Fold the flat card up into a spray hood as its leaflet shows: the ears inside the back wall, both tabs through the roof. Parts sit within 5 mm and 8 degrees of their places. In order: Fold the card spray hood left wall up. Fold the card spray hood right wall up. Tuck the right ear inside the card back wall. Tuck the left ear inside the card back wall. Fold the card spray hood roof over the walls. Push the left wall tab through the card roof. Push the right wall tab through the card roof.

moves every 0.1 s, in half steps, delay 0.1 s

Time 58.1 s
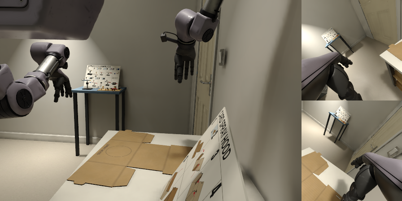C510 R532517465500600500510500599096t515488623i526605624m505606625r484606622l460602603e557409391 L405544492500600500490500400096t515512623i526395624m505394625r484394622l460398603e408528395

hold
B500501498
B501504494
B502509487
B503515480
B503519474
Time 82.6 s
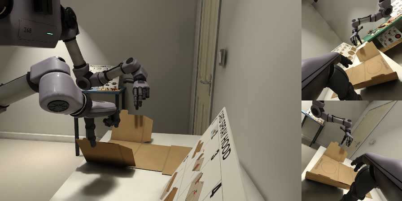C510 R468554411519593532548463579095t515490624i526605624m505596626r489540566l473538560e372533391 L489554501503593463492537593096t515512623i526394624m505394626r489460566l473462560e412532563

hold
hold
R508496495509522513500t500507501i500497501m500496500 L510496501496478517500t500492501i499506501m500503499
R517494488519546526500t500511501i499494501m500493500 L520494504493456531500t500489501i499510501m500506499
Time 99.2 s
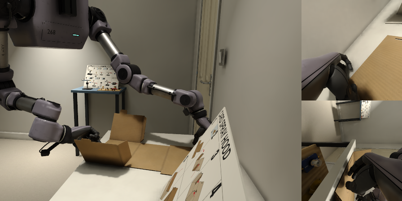C510 R454588448579561502506489599014t515532624i522562625m505561625r489540566l473538560e354532465 L562591459484599497415488552024t515481608i523426610m505456574r489460566l473463559e478517504

R500516498498502500500 L492516503
L490506503
L484506504
L484502504500500502500
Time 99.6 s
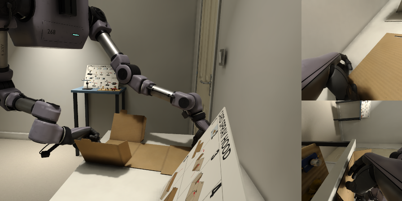C510 R454588448580560502506488599014t515532624i522562625m505561625r489540566l473538560e354532465 L561593460485599497415489552024t515481608i523427609m505456574r489460566l473463559e478517505

Ri500500501 L486488503493498507500
L488472503483498512500
R500516498 L490462503481498512500
L488458503483498512500i499504499
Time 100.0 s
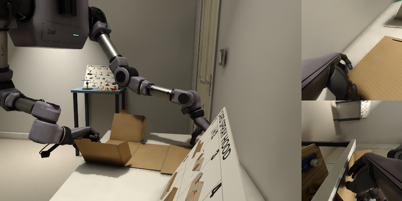C510 R454588448580560502506488599014t515532624i522561625m505561625r489540566l473538560e353532465 L559589460480597489415488552026t515481608i524423611m505456574r489460566l473463559e475520507

R500516498496500502500 L484460504489500507500
L482460504494500505500i499506499
Ri500501501 L478464504i499508498
L474464505i499509498
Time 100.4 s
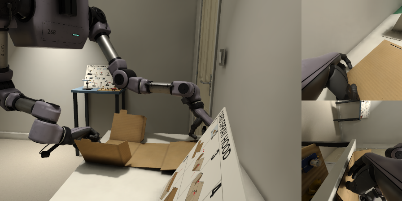C510 R454588448580560503506488599014t515532624i522561625m505561625r489540566l473538560e353532464 L557580461477596482415489551027t515481608i524421611m505456574r489460566l473463559e473524511

L470468505i499511497
Ri500502501 L468472505i499512497
L464472506i499514496
L460474506502504502500i499514496
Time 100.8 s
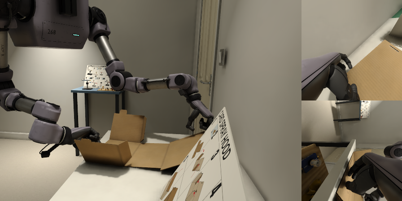C510 R454588448580561503506488599014t515532624i522561625m505561625r489540566l473538560e353532464 L553572461477596482415489551027t515481608i524421610m505456574r489460566l473463559e469526512

L463474508504504502500i499513497
Ri500502501 L461478510506502501500
L461482512
L459486512504502502500i499508499
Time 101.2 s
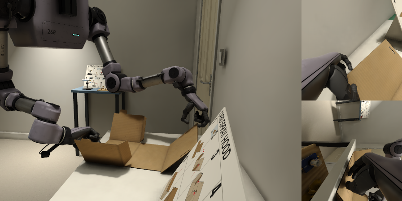C510 R454588448580561503506488599014t515532624i522561625m505561625r489540566l473538560e353532464 L547565462478596484415489551023t515481608i523428608m505456574r489460566l473463559e464528512

L471496511i499507500
hold
Li499505501
Li499504501
L493516507t500501500i499503502
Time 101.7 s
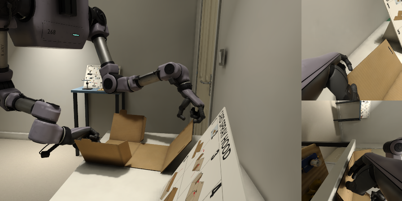C510 R454588448580561503506488599014t515532624i522562625m505561625r489540566l473538560e353532464 L544562463478596484415489552022t515481608i523430608m505456574r489460566l473463559e460530511

L509528505500500504500t500504500i500499502
L526542501498498504500t500507505i500494508
L536552498498498504500t500508507i500493510
L537552492496500504500i500493509
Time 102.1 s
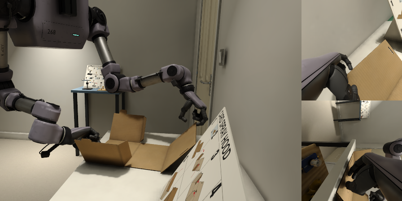C510 R454588448580561503506488599014t515532624i522561625m505561625r489540566l473538560e353532464 L548565463477596483415489551029t515484609i524424612m505456574r489460566l473463559e463529512

L539552490496500504500t500503503i500496505
L542544496494498503500t500501502i500498501
L542522518490484503500i500500498
Ri500502501 L538502542486468503500i500501497
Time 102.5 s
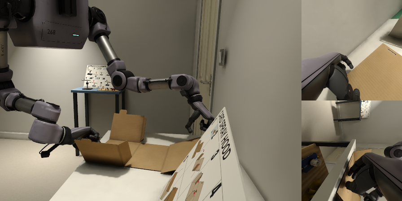C510 R454588448580560502506488599014t515532624i522561625m505561625r489540566l473538560e354532465 L555575461474594480415488551039t515490616i524415621m505456574r489460566l473463559e472525513

L523492554484456504500
L505494552482450504500
L497496549480446506500
Ri500503501 L492498545479446510500
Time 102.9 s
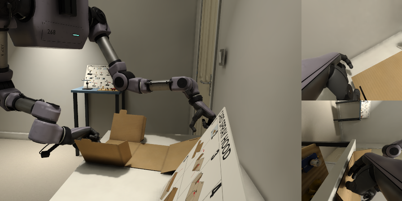C510 R454588448580560503506488599014t515532624i522561625m505561625r489540566l473538560e353532464 L561574470479591463404489527039t515490616i524416618m505456574r489460566l473463559e470528521

L490500537481448514500
L485504532482450518500
L482504522484452524500
L482506518485454528500
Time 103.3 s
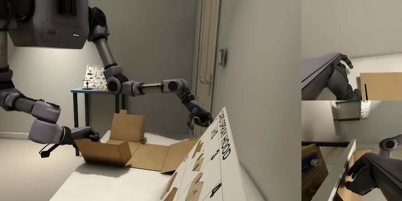C510 R454588448580560503506488599014t515532624i522561625m505561625r489540566l473538560e354532464 L559574477489582445402481492039t515490616i524416618m505456574r489460566l473463559e462533527

L479506512483454530500
L477508508483456532500
L474508503483458536500
L474510501484460538500
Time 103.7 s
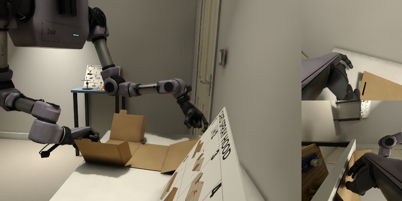C510 R454588448580560502506488599014t515532624i522561625m505561625r489540566l473538560e354532464 L555575479493573432416459465039t515490616i524416618m505456574r489460566l473463559e458534528

L472510499484460538500
L470512497484462538500
L469512493484462538500
L467514491484464538500
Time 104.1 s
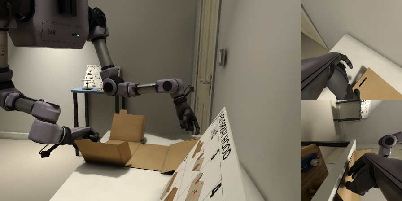C510 R454588448580560502506488599014t515532624i522561625m505561625r489540566l473538560e354532464 L549576479495563422443434450039t515490616i524416618m505456574r489460566l473463559e457535528

L460524484485468534500
L456530478489474527500
L468524483493486515500
hold
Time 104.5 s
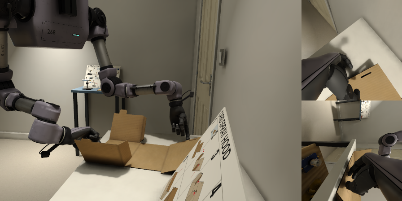C510 R454588448580560502506488599014t515532624i522561625m505561625r489540566l473538560e354532464 L541581475501554416474419448039t515490616i524416618m505456574r489460566l473463559e454536527

L502500500500500500500
hold
L500500498
L496500484
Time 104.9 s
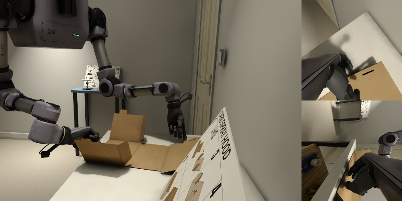C510 R454588448580560502506488599014t515532624i522561625m505561625r489540566l473538560e354532464 L540582474502553415476418448039t515490616i524416618m505456574r489460566l473463559e453536526

L493500469
L492500461
L490496463500502498500
L486478481501512488500
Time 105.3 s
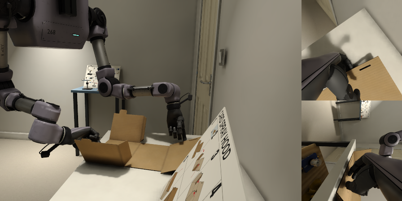C510 R454588448580560502506488599014t515532624i522562625m505561625r489540566l473538560e354532465 L538582469501553415476418448039t515490616i524416618m505456574r489460566l473463559e452535522

L481458496502524476500
L477450508501528470500
L473448509501530468500i500501500
L471452509499530468500
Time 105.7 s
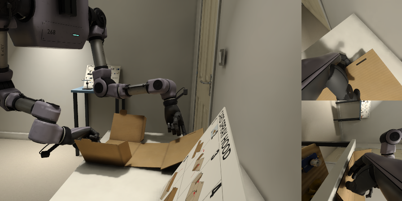C510 R454588448580560503506488599014t515532624i522561625m505561625r489540566l473538560e354532464 L535575467497554416458423452039t515490616i524415618m505456574r489460566l473463559e446536520

L469452511499532466500i500502500
L467458513501530466500i500503499
L467466511502528464500
L467472511502528464500
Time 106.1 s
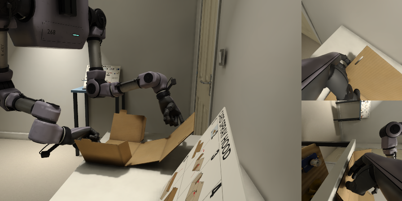C510 R454588448580560503506488599014t515532624i522561625m505561625r489540566l473538560e354532464 L528565469492555417432436464039t515490616i524415618m505456574r489460566l473463559e436538523

L465474514502528464500i500503500
L465474516502530464500
L465478516502530464500
L466480518502530464500
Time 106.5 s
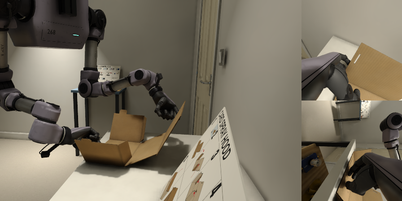C510 R454588448580560503506488599014t515532624i522561625m505561625r489540566l473538560e354532464 L521560472491559420412458479039t515490616i524416618m505456574r489460566l473463559e426539527

L463482516502530464500
L463484516502530464500i500503500
L466486518503530466500
Ri500503500 L466488518507530465500
